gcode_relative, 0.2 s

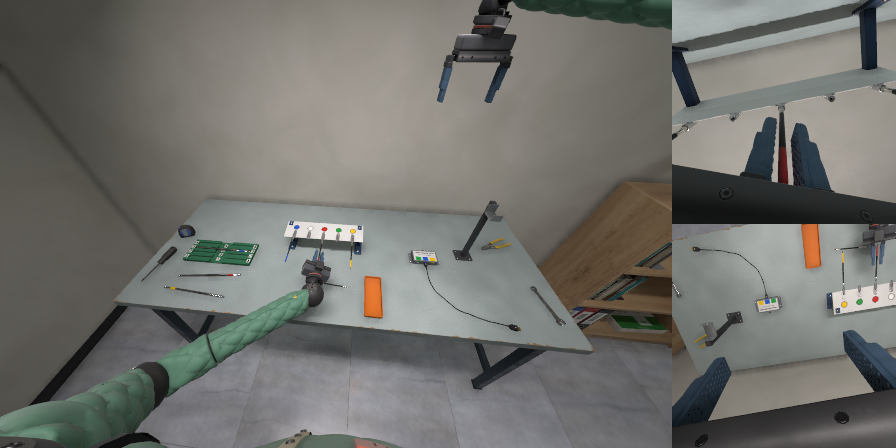R 800 -298 741, 0 0 -100, 0 100 0, 110. L 792 105 119, 100 -2 -8, 6 91 41, 16. Camera 148 2 882, 74 3 -67, 4 -100 0

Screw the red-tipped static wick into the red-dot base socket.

T2 G91 G1 X0.6 Y-1.3 Z-0.2 A-24.4 B1.5 C-0.3 S16.3
